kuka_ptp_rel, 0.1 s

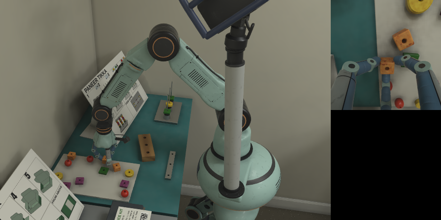R joints -23 32 108 -6 32 -47, 422 187 35, 0 0 -100, 26 97 0, 28, tips 0 -20 147, 21 13 147, -18 11 146. Torso joints 269. Base. Camera -152 996 978, 30 -76 -58, -92 -39 4

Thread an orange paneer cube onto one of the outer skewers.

PTP_REL {A1 0.63, A2 -1.50, A3 0.87, A4 0.25, A5 0.57, A6 -0.88}
GRIP(13.3)
